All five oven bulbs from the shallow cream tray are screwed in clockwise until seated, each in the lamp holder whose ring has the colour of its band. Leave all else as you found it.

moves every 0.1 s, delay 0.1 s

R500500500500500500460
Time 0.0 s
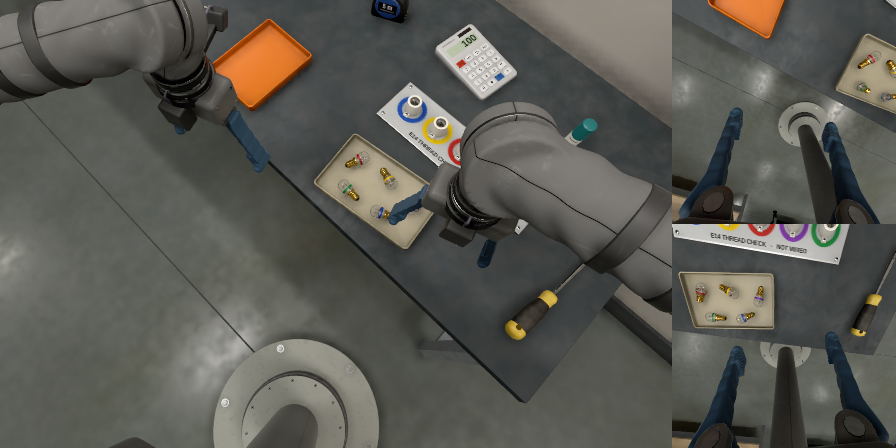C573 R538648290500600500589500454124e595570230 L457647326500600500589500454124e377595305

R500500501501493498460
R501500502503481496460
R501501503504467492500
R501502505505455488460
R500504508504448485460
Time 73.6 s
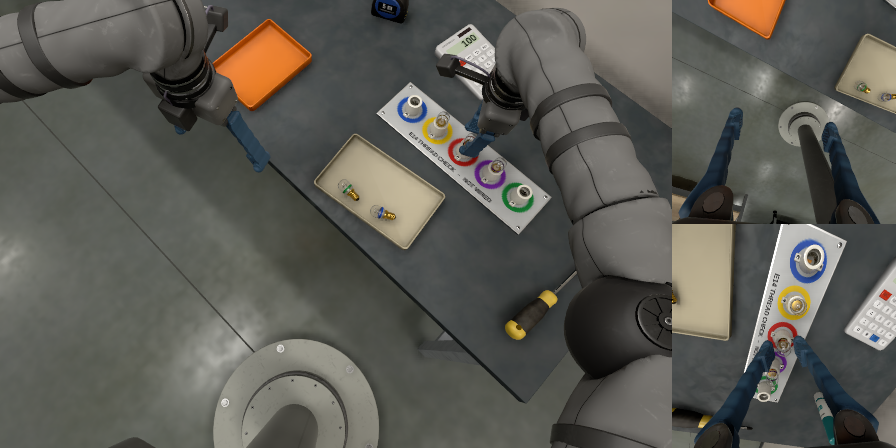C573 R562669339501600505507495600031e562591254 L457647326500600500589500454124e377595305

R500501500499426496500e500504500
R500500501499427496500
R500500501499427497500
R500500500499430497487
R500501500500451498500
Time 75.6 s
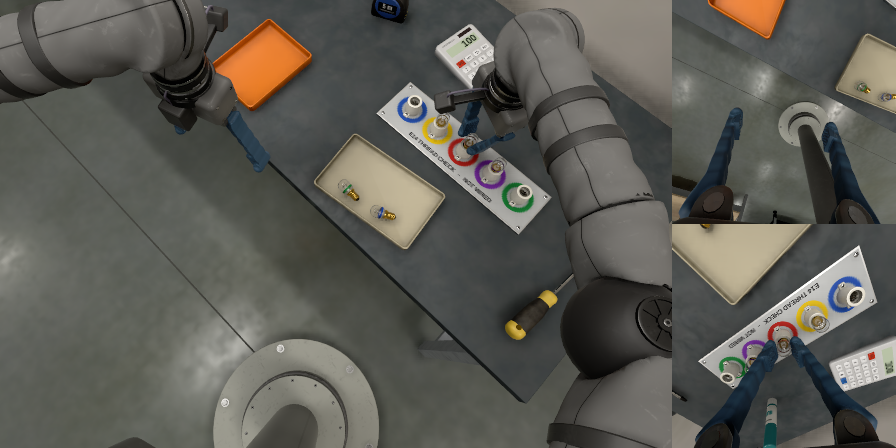C573 R561670339501600505487495599021e562591254 L457647326500600500589500454124e377595305

R500500500501557503500e501496500
R500500500501541502500
R500500500501530502500
R500500500500526502500
R500500501500525501500
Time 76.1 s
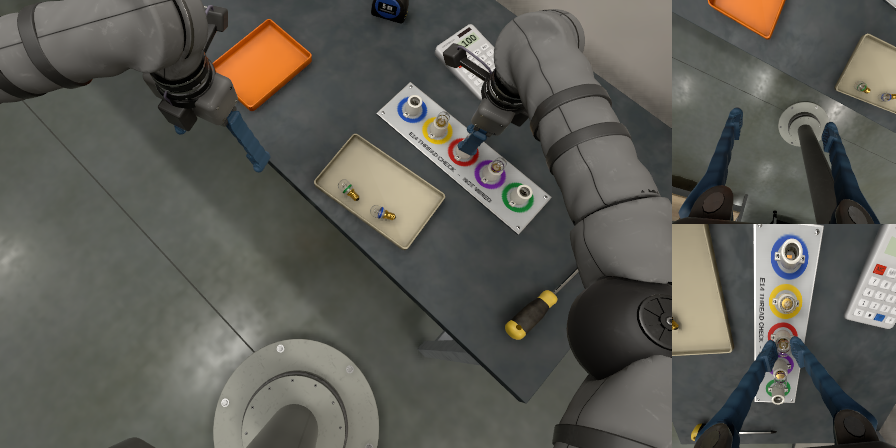C573 R561670339501600506557495582021e563590253 L457647326500600500589500454124e377595305

R500500501500527501500
R500500501500540502500
R500500501501556503500
R500500501501568504500e500494501
R500500501501573504500e500493501
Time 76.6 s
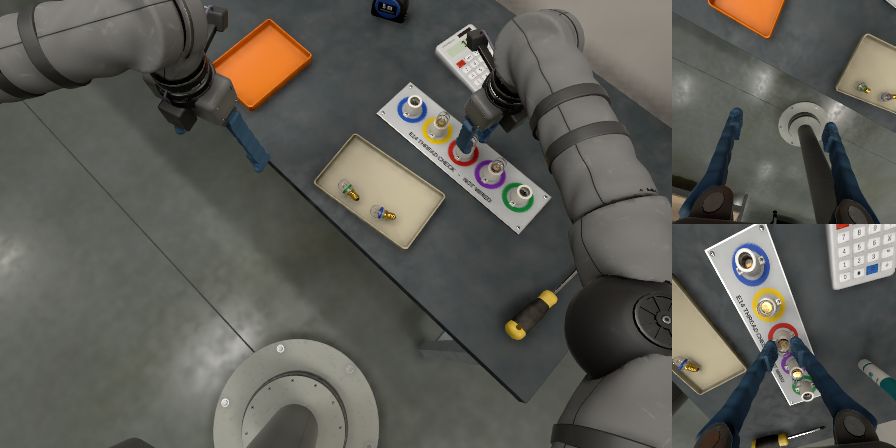C573 R561670339502600505594497535021e562589254 L457647326500600500589500454124e377595305

R500500501501574504500e499493501
R500500501501574504500e498494501
R500500501501574504500e499495501
R500500501501574504500e499495501
R500500500501574504500e499495501
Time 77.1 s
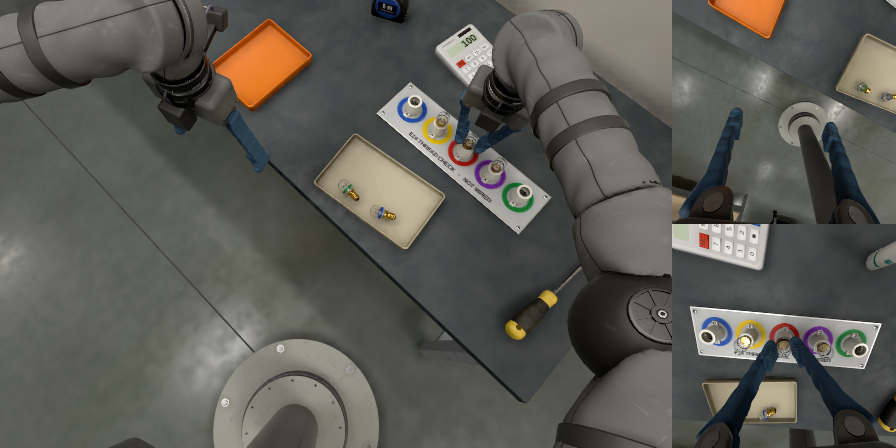C573 R561670339502600505573502432021e561587255 L457647326500600500589500454124e377595305

R500500500501573504500e499494501
R500500500502573504500e499494501
R500500500502574504500e499494501
R500500500501574504500e499494501
R500500500501570503510
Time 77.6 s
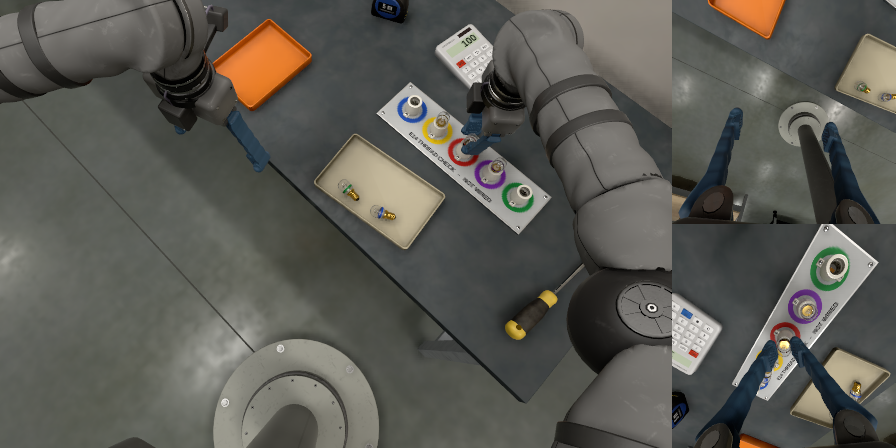C573 R561670339501600505471505404021e560584255 L457647326500600500589500454124e377595305

R500500500501549502500
hold
hold
R500500500500501500500
hold
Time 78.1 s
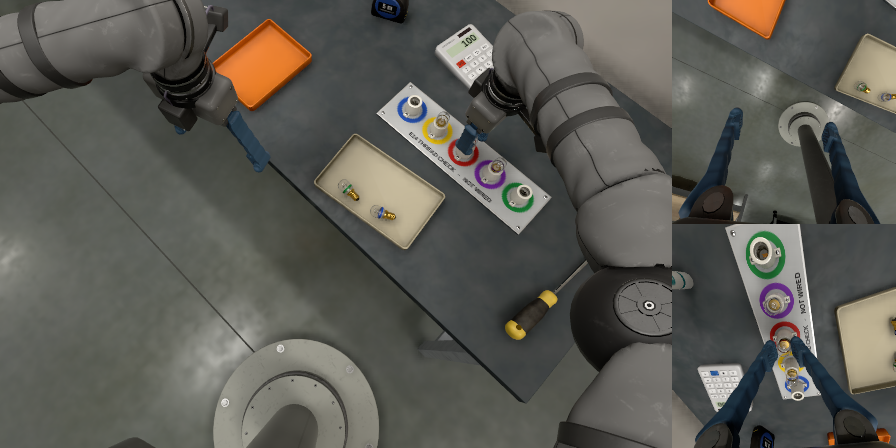C573 R561670339501600505426504433031e560583255 L457647326500600500589500454124e377595305

hold
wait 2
R500500500500496500500
R500500500500475499500
R500500500499452498500
R500500500499434497500
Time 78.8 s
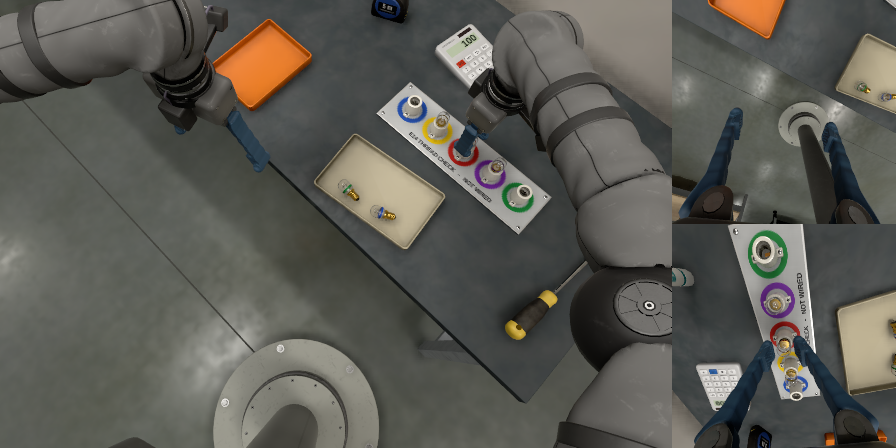C573 R561670339501600505437505423031e561584255 L457647326500600500589500454124e377595305

R501500500499428496500e501504499
R501500500499427496500e503503499
R501500500499427496500e502503499
R500500500499426497500e502505499
R500501500499426496500e502505499
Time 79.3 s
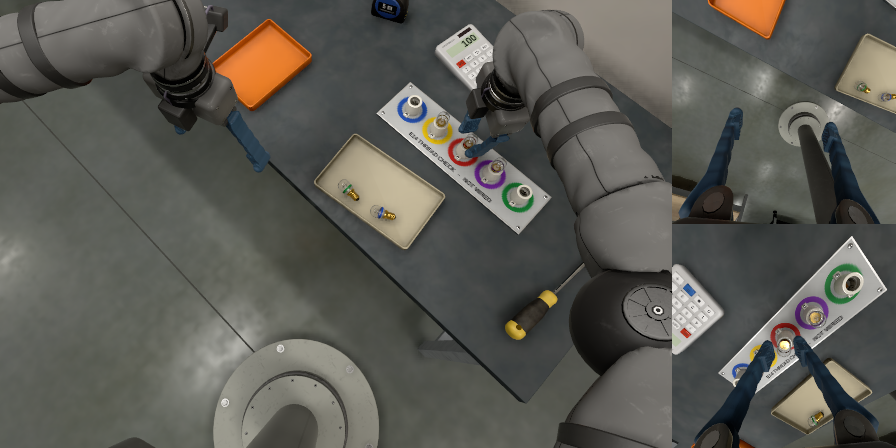C573 R561670339501600505528504404031e561586255 L457647326500600500589500454124e377595305

R500500500499426496500e502505499
R499500500499427496500e502505499
R500500500499426496500e501505499
R500500500499426496500e501505499
R500500500499426497500e501505499
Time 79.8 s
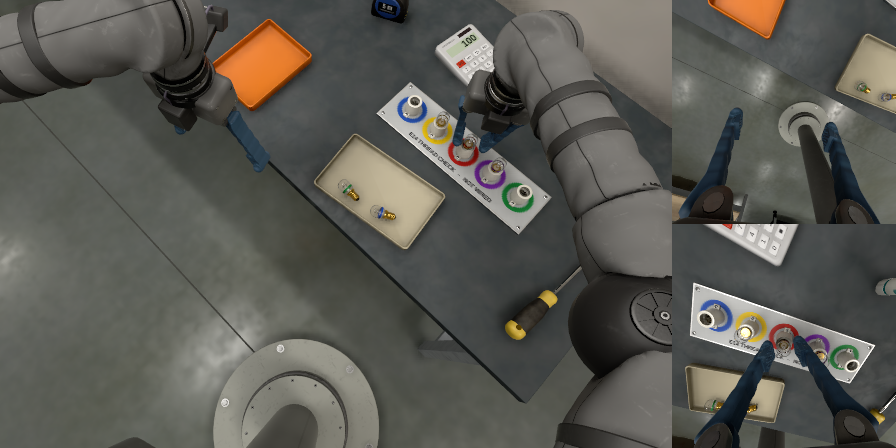C573 R561670339501600505600499494031e562588254 L457647326500600500589500454124e377595305

R500500500499427497500e501505499
R500501500499427496500e500505499
R500500501500426496500e500505499
R500500500500426496500e500504499
R500500500499426496500
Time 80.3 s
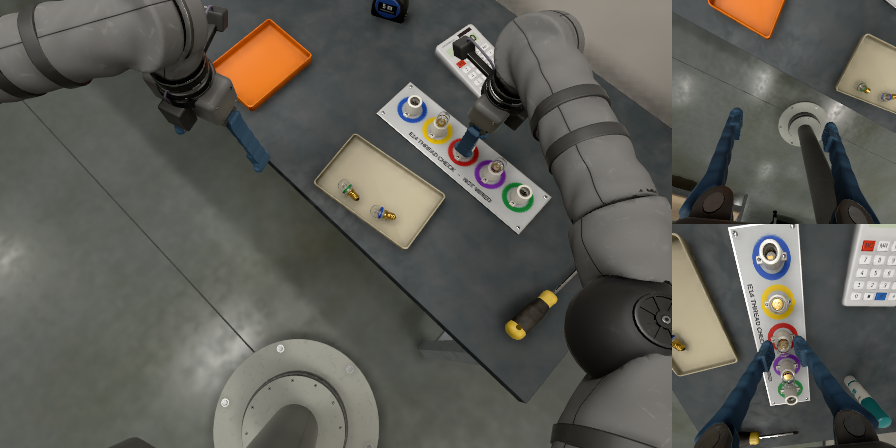C573 R561670339501600505549495587031e562591254 L457647326500600500589500454124e377595305

R500501500499427496500
R500500500499427496500
R501500500500426496500
R500500500500426496500e501502499
R500501500499426496500e500501500
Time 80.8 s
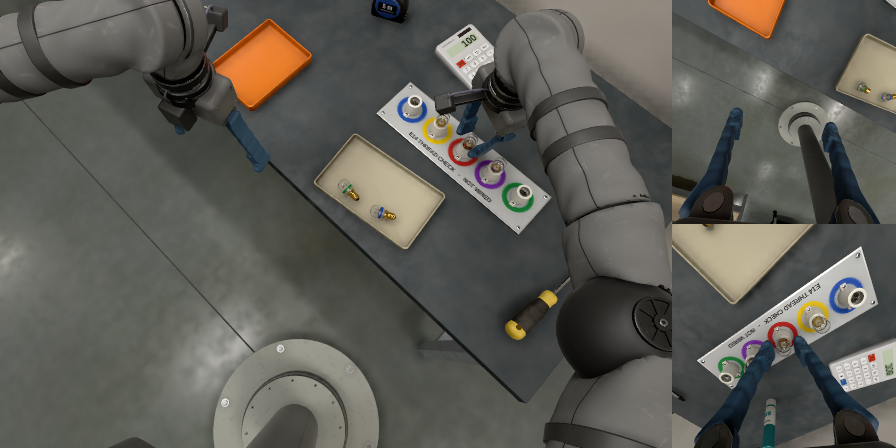C573 R561670339501600505444496583031e562593253 L457647326500600500589500454124e377595305

R500500500499431496483
R500500500500451498500
R500500500500475499500
hold
hold
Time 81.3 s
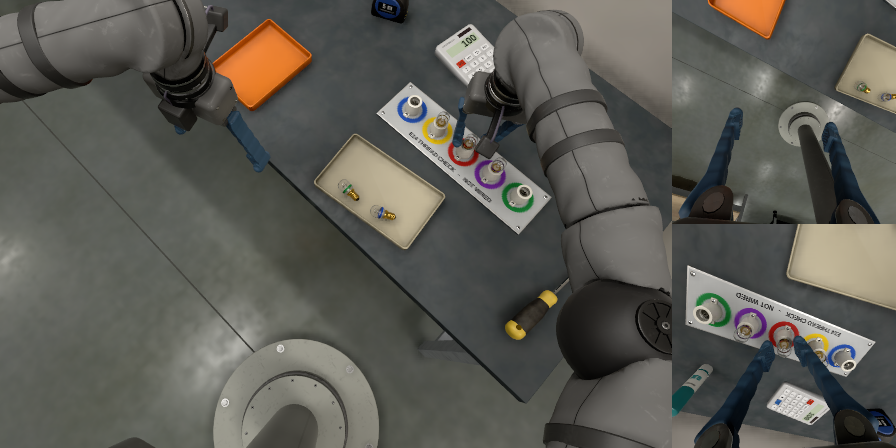C573 R562670339501600505402500521026e562593253 L457647326500600500589500454124e377595305

R500499500500500500500
R500499500500504500500
R500499500500524501493
R500500500501546502504
R500500500501563504500
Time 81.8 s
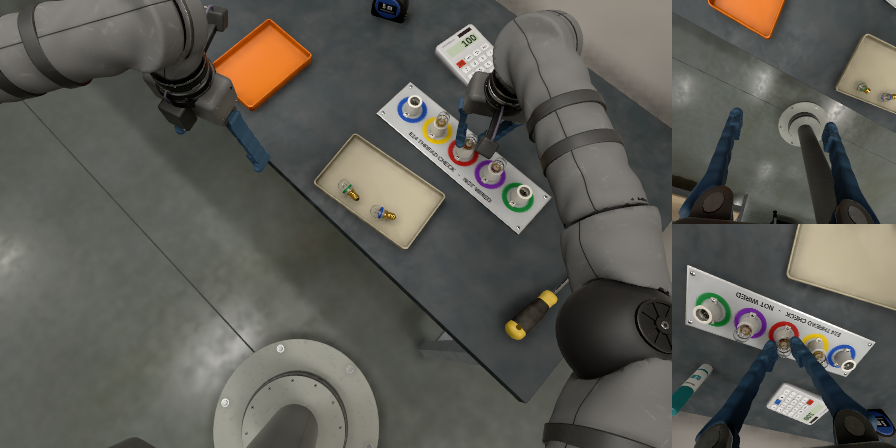C573 R561670339501600505406500535020e562593253 L457647326500600500589500454124e377595305

R500500500501569504500e501495500
R500500500501571505500e501494501
R500500500501571504500e501494500
R500500500502571504500e503496500
R500500500501570504500e503496499
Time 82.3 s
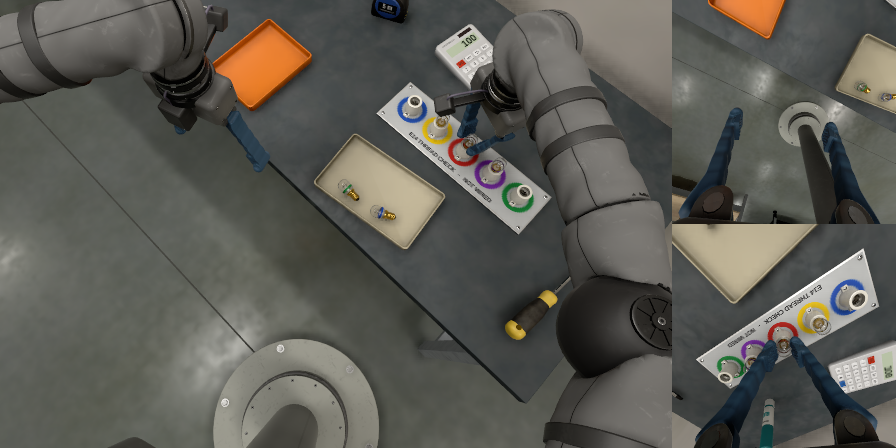C573 R561670339501600504482496598020e561592254 L457647326500600500589500454124e377595305

R500500500501570504500e503496499
R500500500501571504500e502496500
R500500500501571503500e501495500
R500500500501571503500
R500500500501571504500
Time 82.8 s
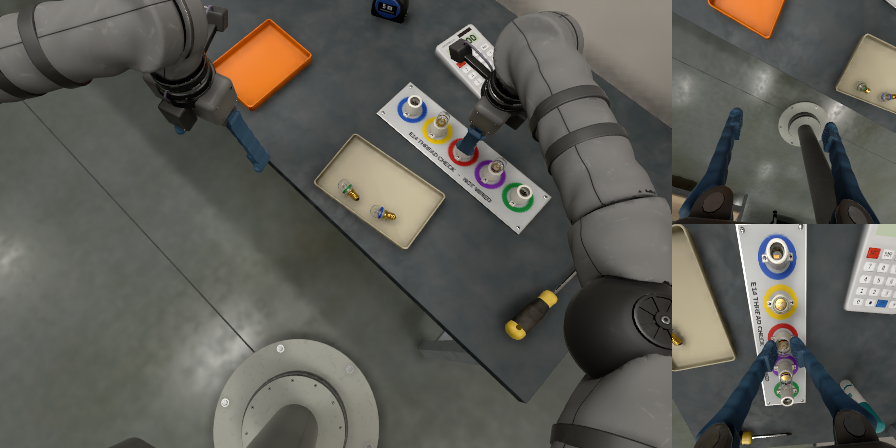C573 R561671339501600505578496563020e562590254 L457647326500600500589500454124e377595305

R500500500501571504500
R500500500501571505500
R500500500501571505500e497495502
R500500500501571505500e498493502
R500500500501570504500
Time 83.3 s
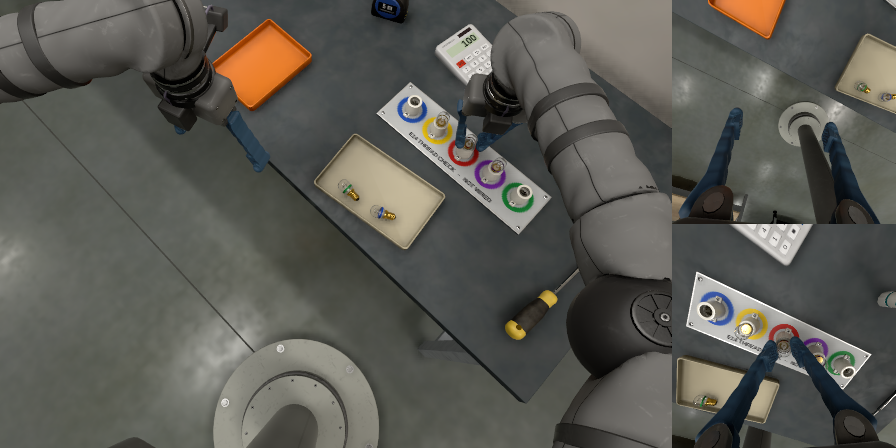C573 R561671339502600505592500462020e562588254 L457647326500600500589500454124e377595305

R500500500501570504500
R500500500501571504500
R500500500502571504500
R500500500502571504500e501493500
R500500500502571504500e501491500
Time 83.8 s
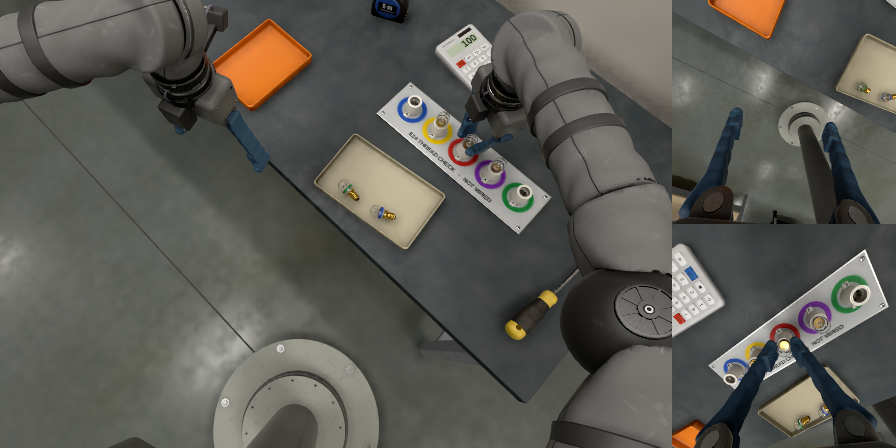C573 R561671339502600504511504401020e560587255 L457647326500600500589500454124e377595305

R500499500502569504500
R500499500501559503500
R501499500500546502500
R500499500500528501500
hold
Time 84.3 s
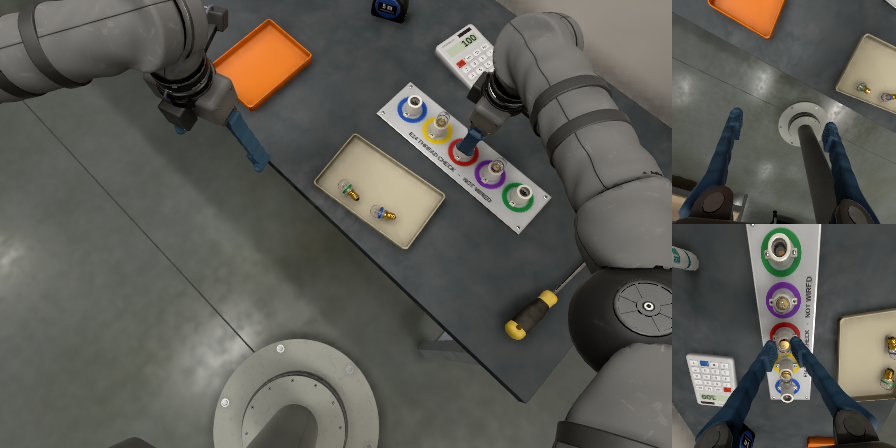C573 R561671339501600505430504428021e560585255 L457647326500600500589500454124e377595305

hold
hold
R500500501500501500500
hold
hold
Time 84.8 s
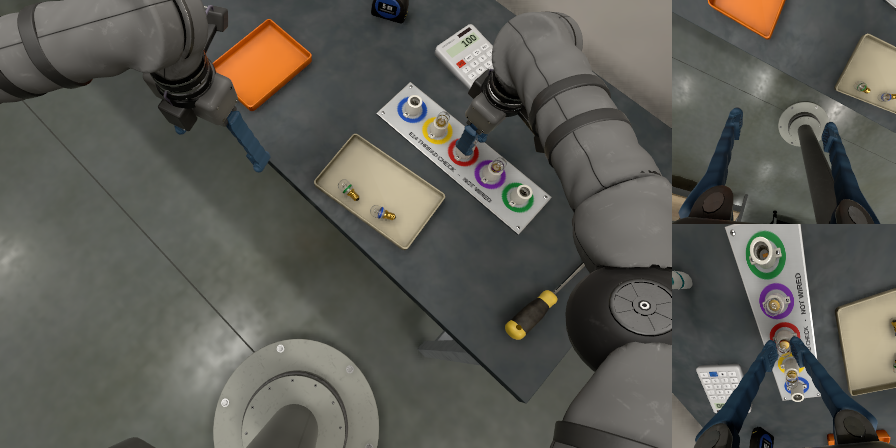C573 R561671339501600505426504433020e559585255 L457647326500600500589500454124e377595305

hold
R500500500500500500500
hold
hold
hold
R500500500500500500513
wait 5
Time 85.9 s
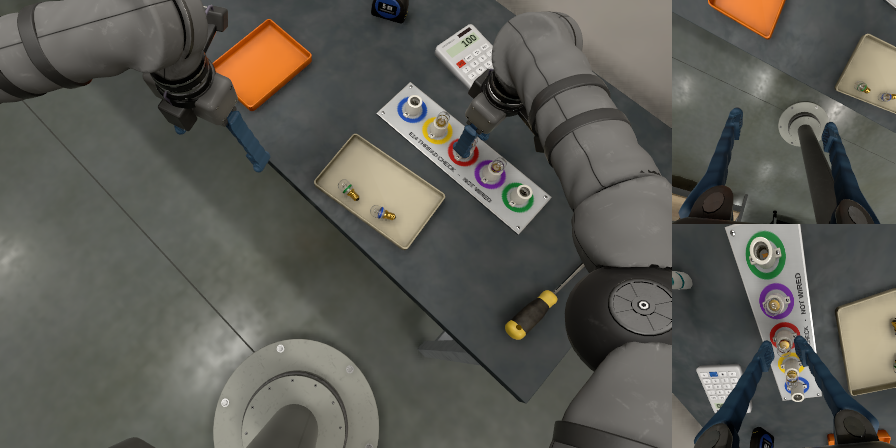C573 R561671339501600505426504433033e560585255 L457647326500600500589500454124e377595305

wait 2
R500485500 L505501499495490496460
R500469499500497500500 L511502497489479492460
R503450495500488500500 L523505495481466489460
R505442487500476499500 L536508494476458489500
R511443472499463499500e543453474 L552513492471454490460
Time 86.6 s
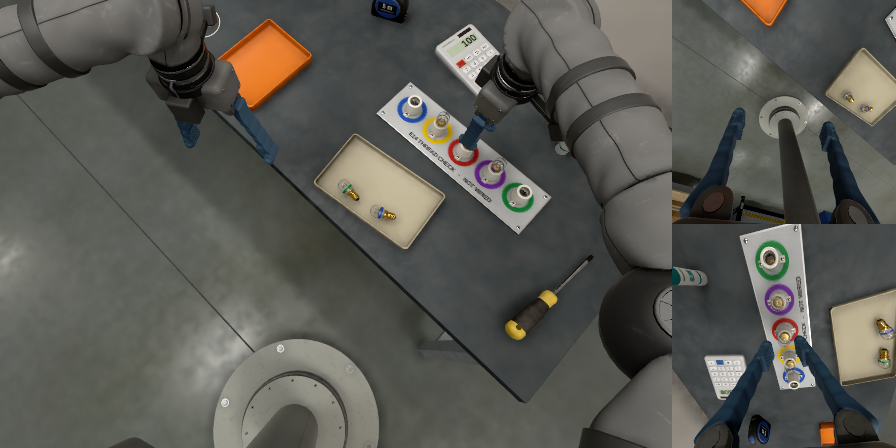C573 R562657338501600505435505424033e566575253 L464649325513598484598485488092e378596305

R516452457498454498500 L562516491468454492460
R521465444497450499500 L568520490467458495460
R523477437497451499500 L571523490468463497460
R525486434497455499500 L572528490471469499461e548532505
R525491432497459499500 L568531491475475500500
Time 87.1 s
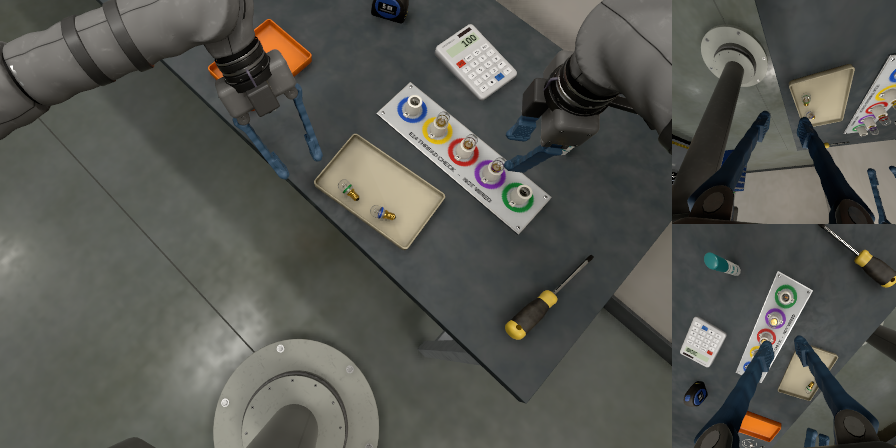C573 R570642315502600504498504400033e591561233 L492657321538581456584490554028e394606309

R525494432497462500500 L552532492482483500500
R525496431497464500500 L534529495490490500500
R525498431498466500500 L516520498
R525499431498468500500 L507511499
R525500431497471500500
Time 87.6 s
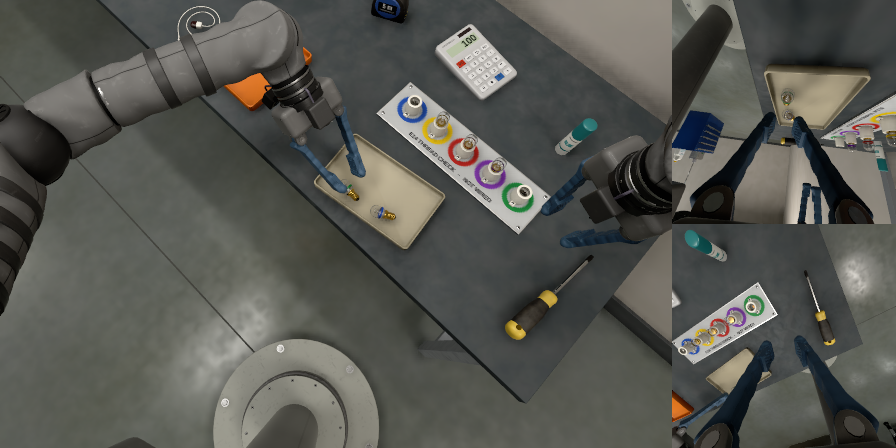C573 R581640286501600503550503413033e609562206 L507668319545573449574501567027e406614309

R525500432497472500500
R525500432497473500500
R526501431498474500500
R525502431498476500500
R524502433498478500500
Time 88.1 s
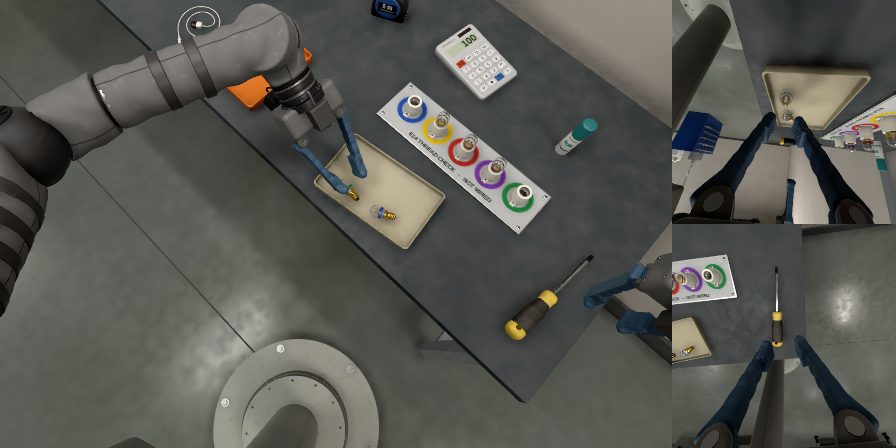C573 R592639256501600502580501440033e617567176 L507668319546573450574500567027e406614309

R520502444498482500500
R515502458498486500500
R509502476
R504501489
hold
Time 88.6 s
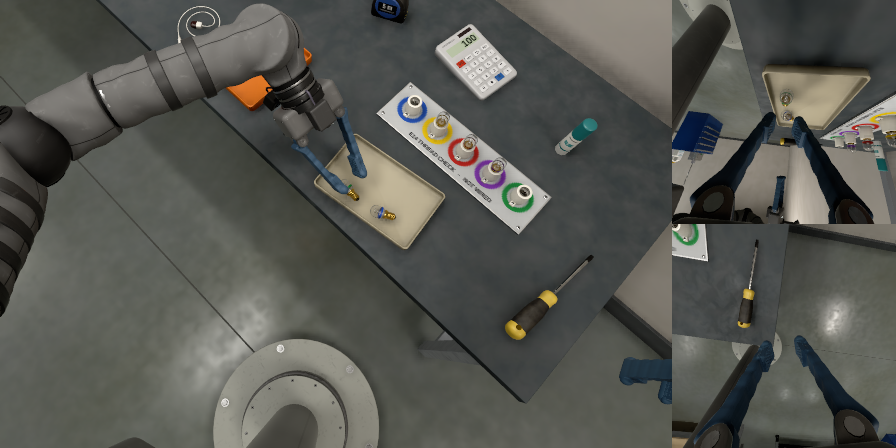C573 R598640240500600501590500456033e617572158 L507668319546573450574500567027e406614309

hold
hold
L501505499
L502511499
L501516499500499500500
L501517499
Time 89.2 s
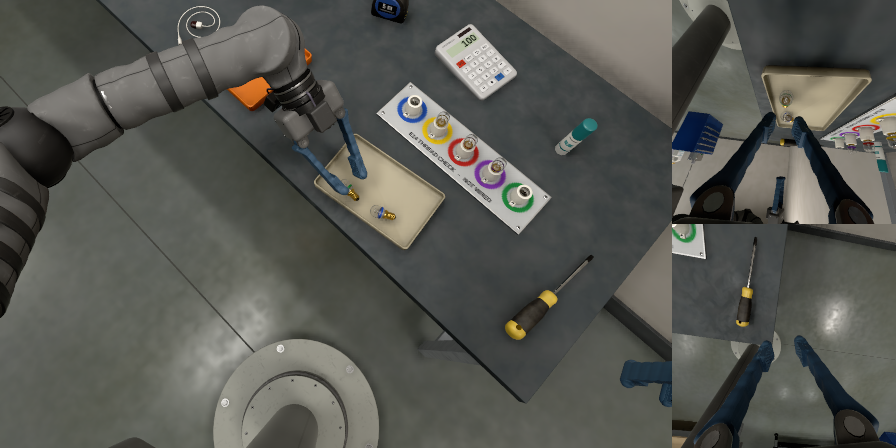C573 R598640240500600500590500456033e617571158 L508670319546573449574500567027e407616308

L500515500
L501512500
L500510500
L500509500
L500508500
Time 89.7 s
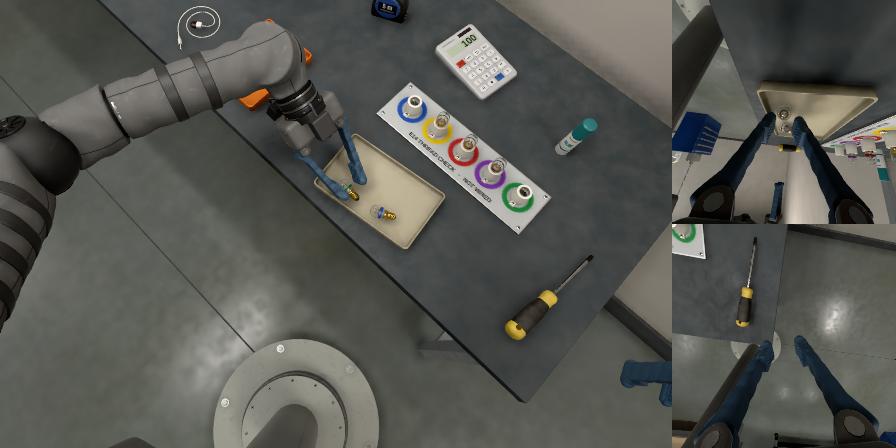C573 R598640240500600500590500456033e617571158 L508676318546573450574500568027e408618307

L500507500
L500505500
hold
hold
L500500500500500500487
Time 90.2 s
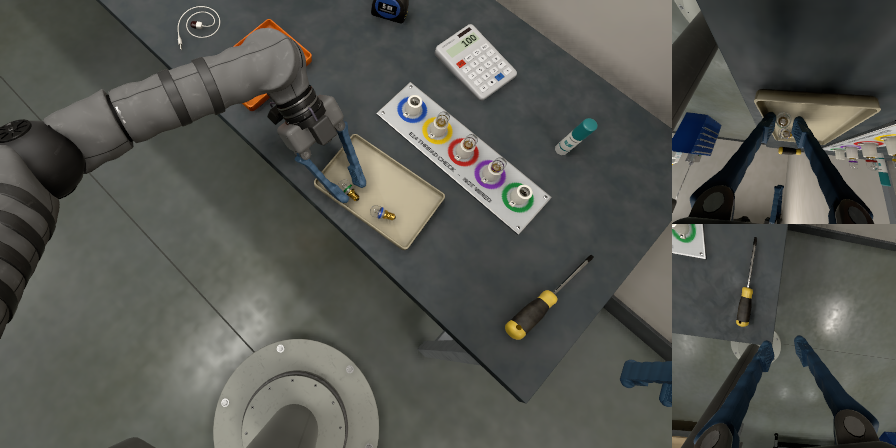C573 R598640240500600500590500456033e617571158 L508679319546573450574500568027e408619307

hold
hold
hold
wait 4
L500484500500500500504
L502467500502501499500
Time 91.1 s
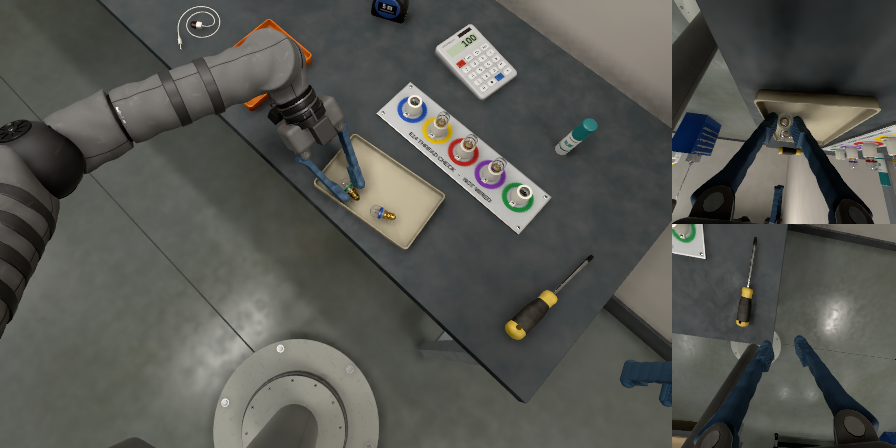C573 R598640240500600500590500456033e617571158 L508679318546573450574500568020e408619307

L508449501511506497500
L516444500521511494500
L528452500533518493500
L537465499541523492500
L548479499546527494500
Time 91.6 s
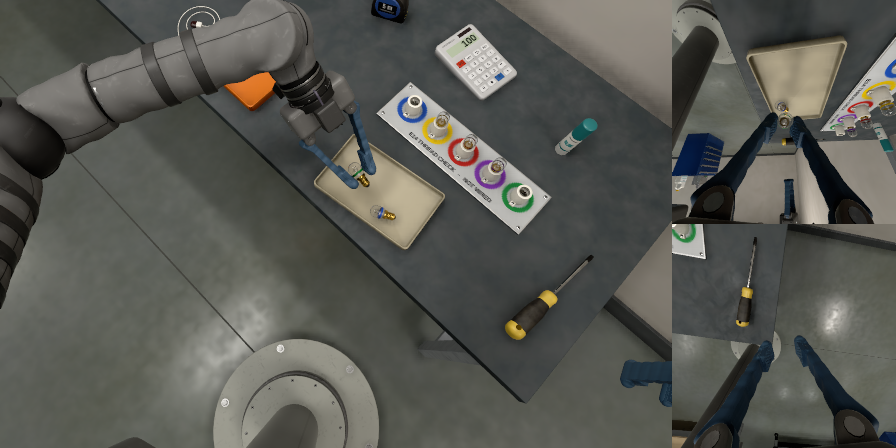C573 R598640240500600500590500456033e617571158 L514659319545582465582478553020e409609311

L554487500547528496500
L561493499547529499500
L566497498547528502500e565499497
L571500497545528505500
L574504497543526507500
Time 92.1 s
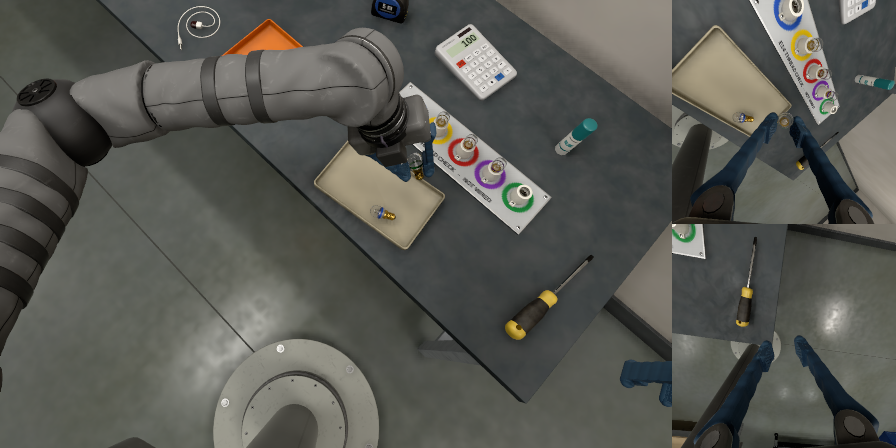C573 R598640240501600500590500456033e617571158 L539654318541591508591460490021e433607311

L576507497540524509500
L576512496536521510500
L575517495530517510500
L570523495524513509500
L554527496516508506500
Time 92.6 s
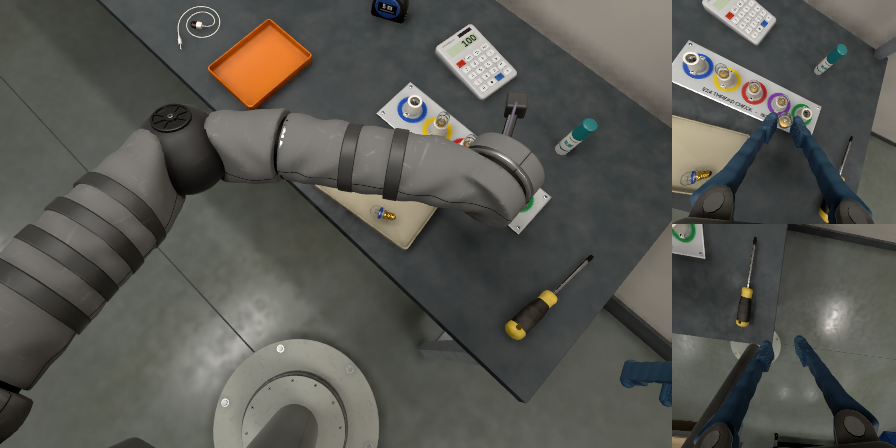C573 R598640240501600500590500456033e617571158 L572658317537583542583491446021e469605298

L535527497
L517519499
R500500500 L506511500
hold
hold
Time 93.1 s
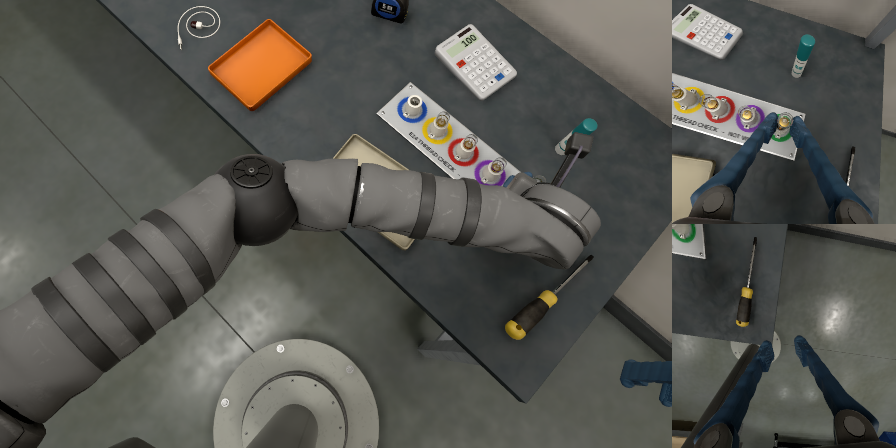C573 R598640240501600500590500456033e617571158 L585666316536579549581500441020e478608289

hold
hold
hold
hold
L500501500
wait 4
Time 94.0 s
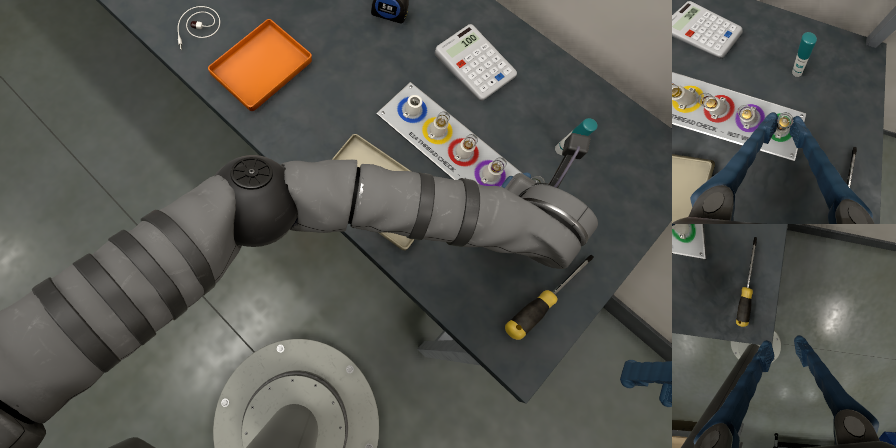C573 R598640240500600500590500456033e617571158 L584667316536579549581500441020e478608289

L500502500
L499505500
L499507500
L499507500
L500507501
L500506500
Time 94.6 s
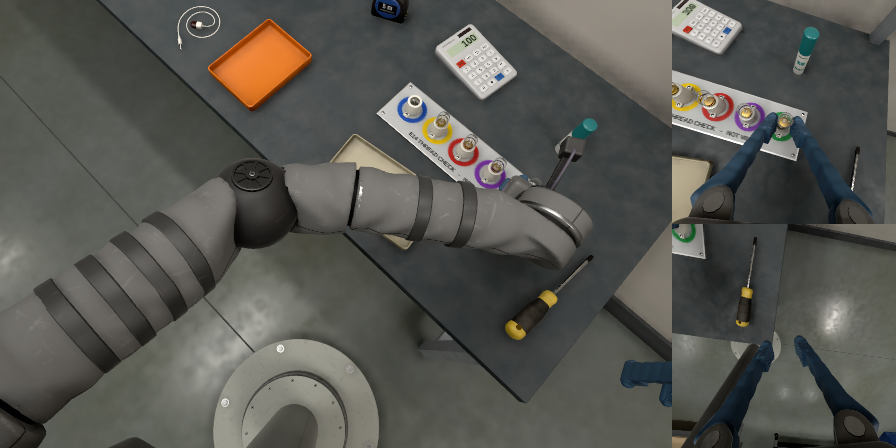C573 R598640240500600500590500456033e617571158 L584670316536579549581500441020e478609289

L501506500
L500505500
L500505500
L500505500e500499501
hold
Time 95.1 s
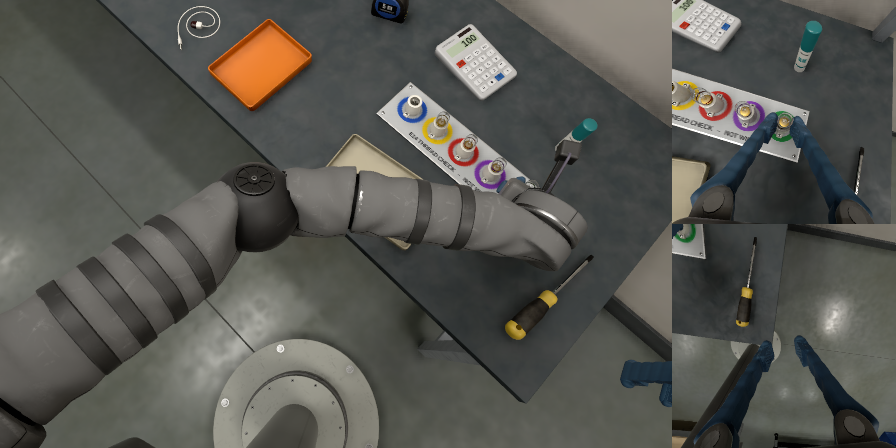C573 R598640240500600500590500456033e617571158 L584672316536579549581500441021e478610288

L500500500
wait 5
L500500500500500500514
hold
hold
hold
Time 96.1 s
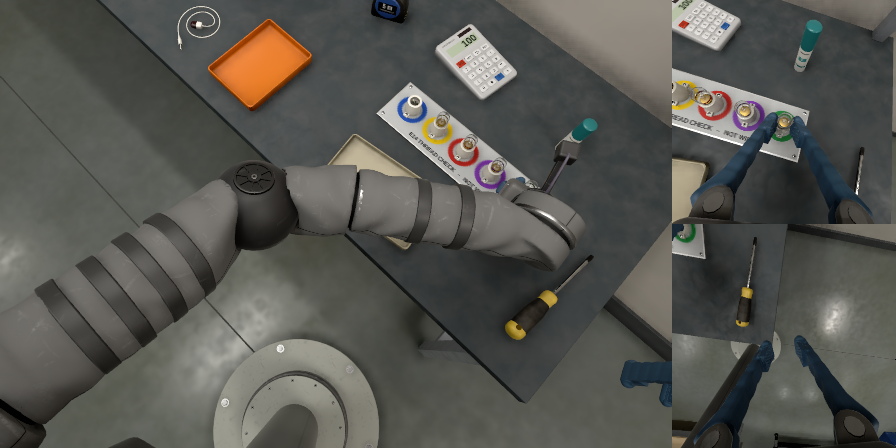C573 R598640240500600500590500456033e617571158 L584672316536579549581500441021e478609289

hold
hold
L500500500499499500500
L501499500494493497500
L502498499486484493500
L502496499478473488500
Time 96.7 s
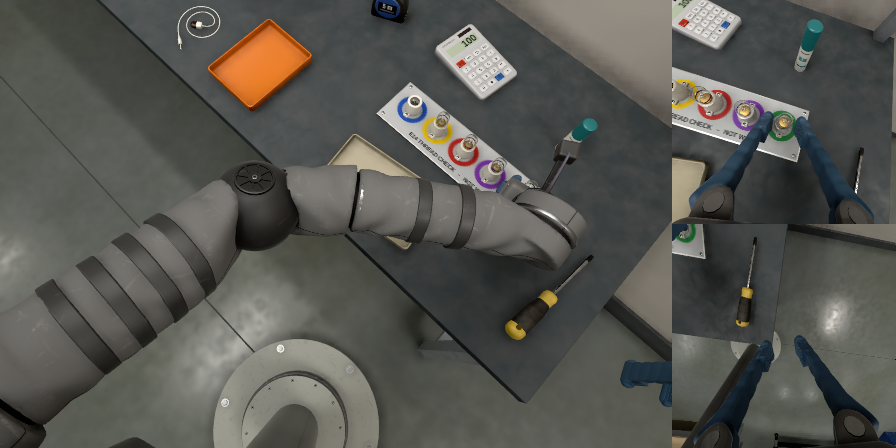C573 R598640240500600500590500456033e617571158 L584672316535581548583496445035e479609288

L502495499472464486500
L502495500469458485500
L501496500469455486500
L500496501470454488500
L500496501472453490500
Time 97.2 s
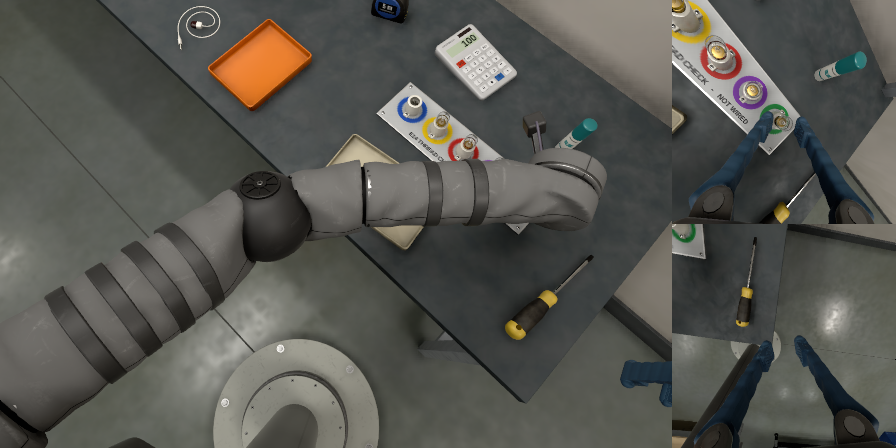C573 R598640240501600500590500456033e617571158 L585670316531590530594466507035e483609284

L500497501474452491500
L500498501477452492500
L499499500482458493500
L499499501487467495483
L500500500493481497500
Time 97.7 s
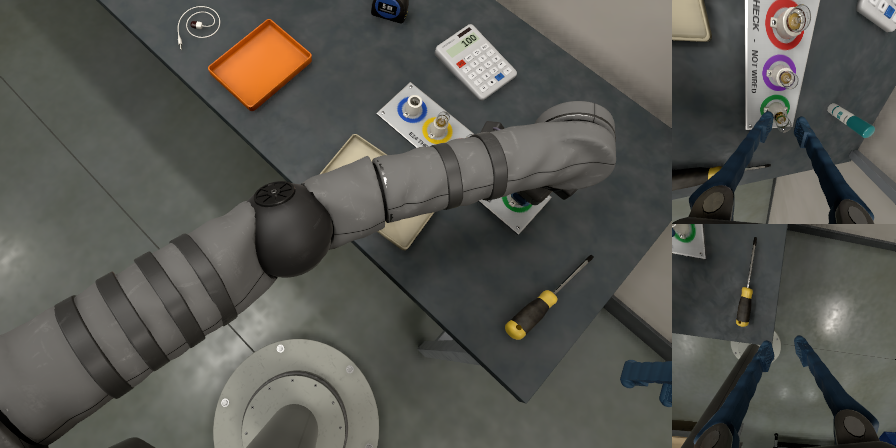C573 R599640240501600500590500456033e617571158 L585669316527595516560470575035e488605280

L500500500497491499500
hold
hold
hold
hold
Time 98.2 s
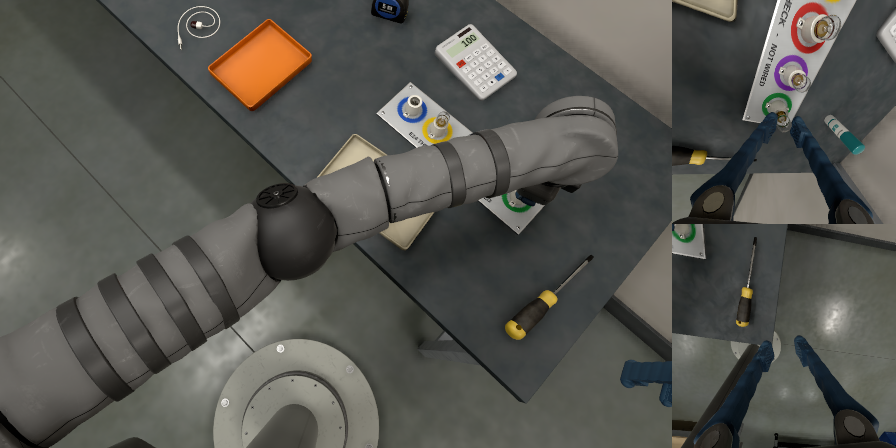C573 R599640240500600500590500456033e617571158 L585669316527595515549473583022e488605280

hold
L500500500506523504500
L499501500513546507500e499496503
L500501501518564510500e498496504
L500501501520568510500e497498504
L500501501520569510500e499498502
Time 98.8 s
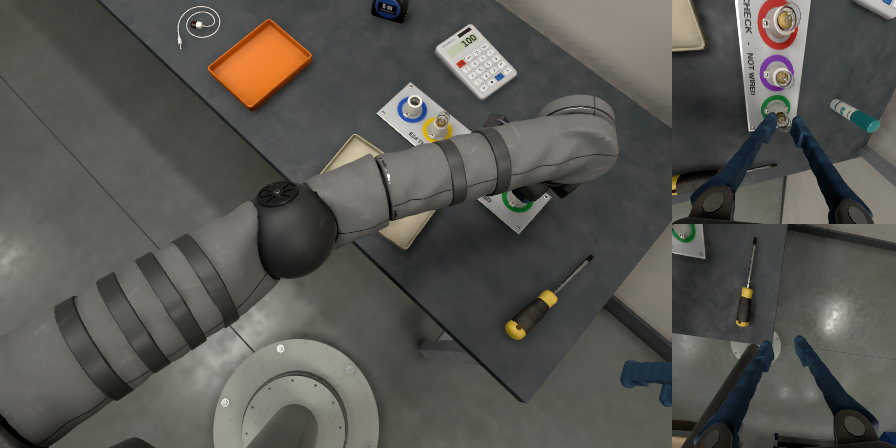C573 R598640240500600500590500456033e617571158 L585669316527595515586469541022e488604281

L500501501520568510500e499498502
L501501501520568511500
L501501501520568511500
L501501501520569511500
L501501501520569511500
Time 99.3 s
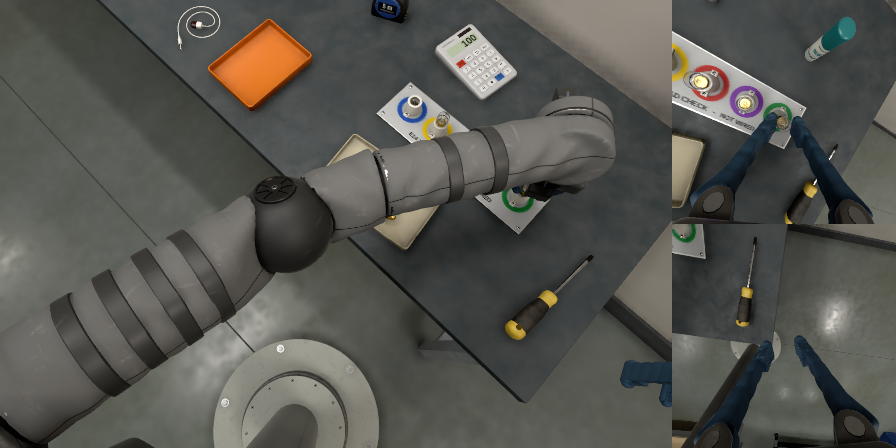C573 R598640240500600500590500456033e617571158 L585669316527595515579487440022e487603281

L501501501520569511500
L501501500520569511500
L501500500520569511500
L501500500521568510500e499497502
L501500500521568510500e498497503
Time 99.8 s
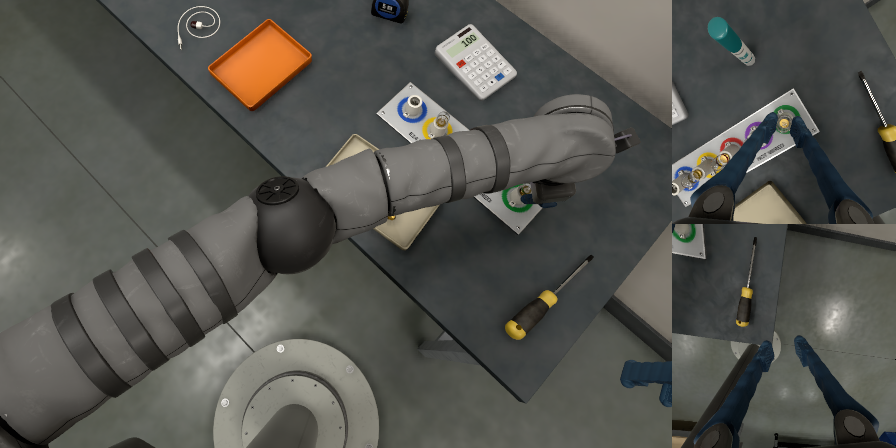C573 R598640240500600500590500456033e617571158 L585669316527595514487518402022e488602281

L500500500521569510500
L500500500520569510500
L500500500520569510500
L500500500520569510500
L500500500521569510500
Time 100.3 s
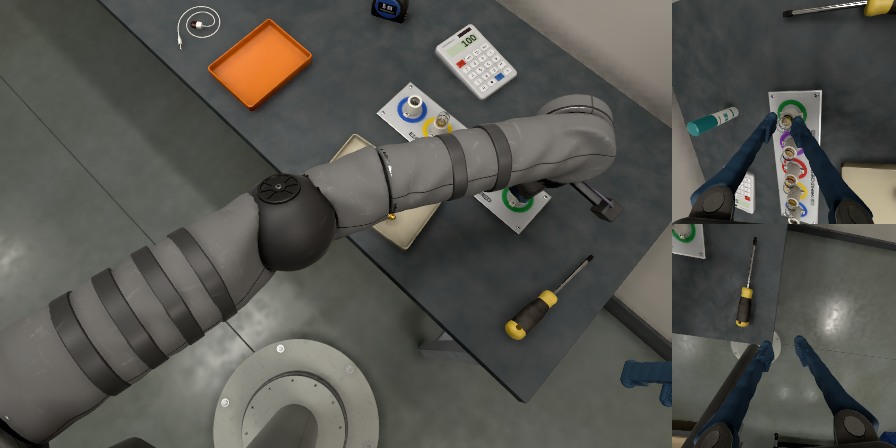C573 R599640240500600500590500456033e617571158 L585669316527595514409530470022e488602282

L501500500520569510500
L501500500520569511500
L501500500520568511500e501495500
L501500500520568511500
L501499500519569510500
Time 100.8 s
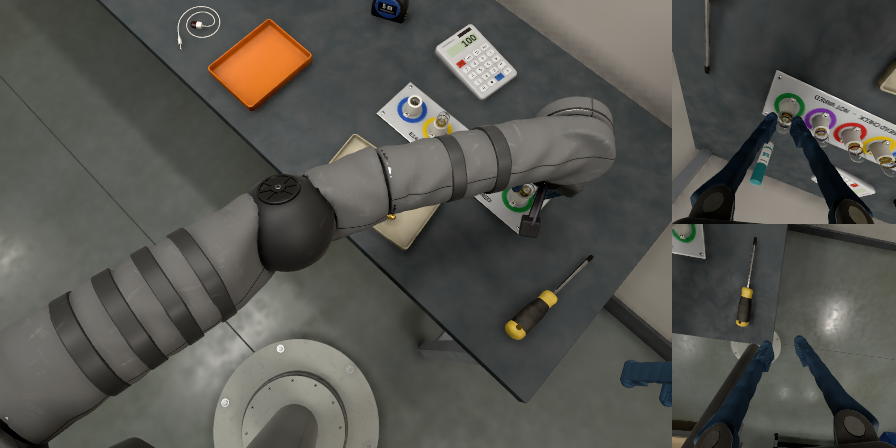C573 R598640240500600500590500456033e617571158 L585670316527595515429509570022e488601282

L500499500518565510510
L500499500513546507500
hold
hold
L500500500
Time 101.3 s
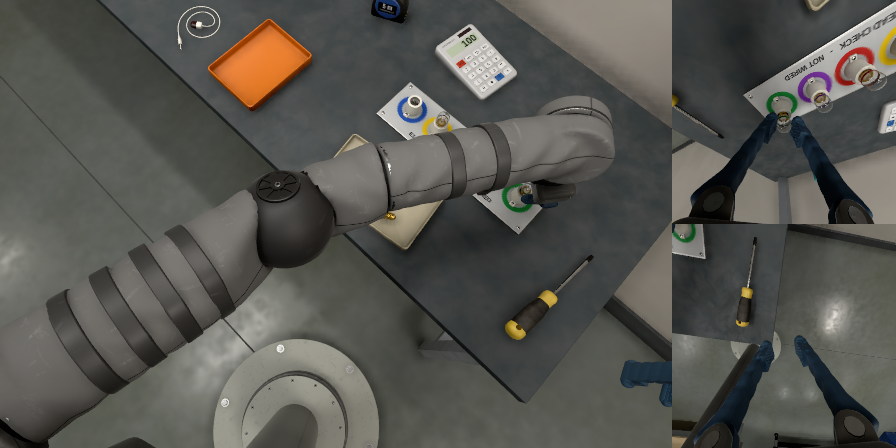C573 R599640240500600500590500456033e617571158 L585669316527595514492487599031e488601282

L500500500501500500500
L500500500499497500500
L500500500493477497500
L500500501487454493500
L500500500482437490500
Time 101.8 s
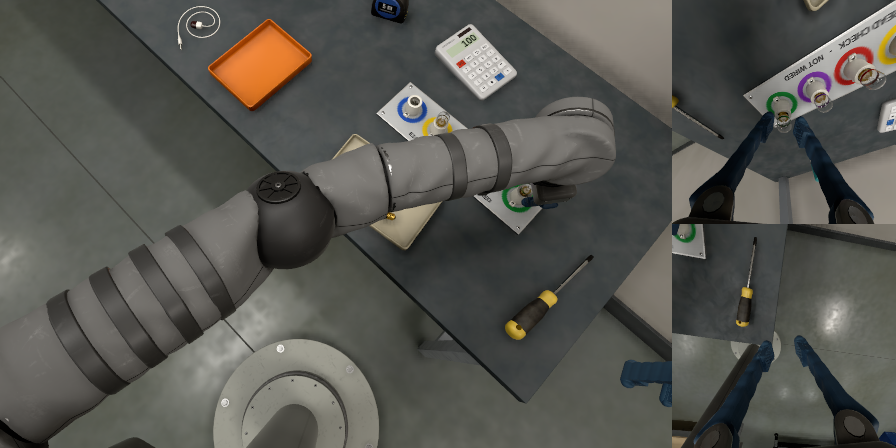C573 R599640240500600500590500456033e617571158 L585669316527595515479491597032e488601282

L500501500481431489500e499500502
L500500500480430489500
L500500500480430489500
L499500500480430489500
L499501500480429489500
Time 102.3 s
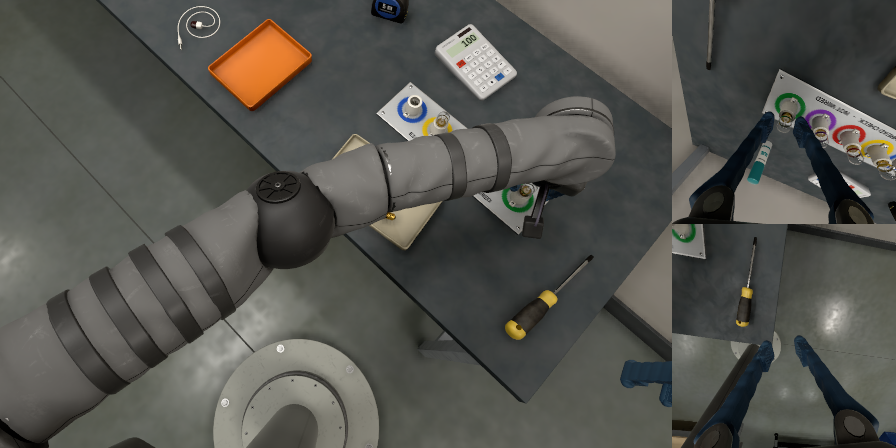C573 R598640240500600500590500456033e617571158 L585669316527595515407522530032e487602282

L500500500480429489500
L500500500480429489500
L500500500480430489500e502498499
L500500500480430489500
L500500500480430489500
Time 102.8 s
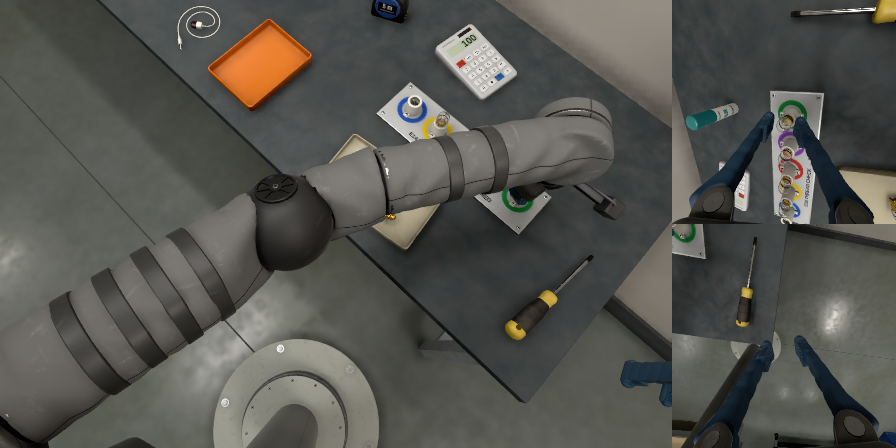C573 R598640240500600500590500456033e617571158 L585670316527595515437529428032e487602282

L500500500480430489500
L500500500479430489500
L501500500479430489500
L500500500480430489500
L500500500480430489500e501499499
